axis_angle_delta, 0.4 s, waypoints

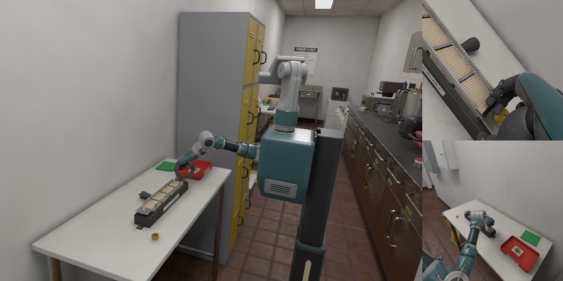R 511 -217 88, 0 -1 -100, 94 35 -1, 36, tips 15 19 124, 24 74 125, 6 66 123, -10 40 66, -21 39 60. Base. Camera -18 954 665, 31 -91 -28, -94 -34 6

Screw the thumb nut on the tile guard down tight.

position: 0.8 -0.2 1.3; rotation: -0.33 -0.32 -0.89 0.8; gripper: 4.3; thumb: 0.0 -0.1 0.0; index: 0.0 0.0 0.0; middle: 0.1 1.0 0.2; ring: 0.0 0.0 0.0; little: 0.1 0.0 -0.1
base: 0.0 0.0 0.2
